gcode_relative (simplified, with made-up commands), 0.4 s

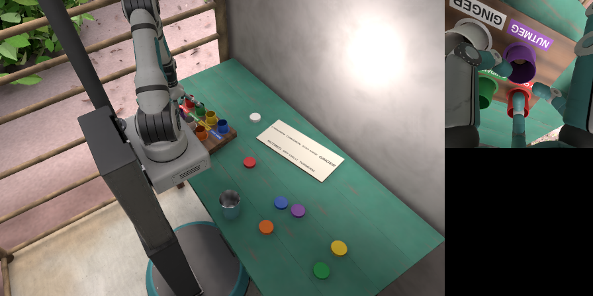R 255 439 107, 0 0 -100, 33 94 0, 38, tips 0 -27 133, 110 -36 132, 16 21 132, -16 22 133, -112 -37 129. Base. Camera -66 -694 1123, 28 59 -76, 86 -51 -9

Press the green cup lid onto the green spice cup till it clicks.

G91 G1 X1.9 Y-25.5 Z11.8 A0.0 B0.0 C0.0 S37.6
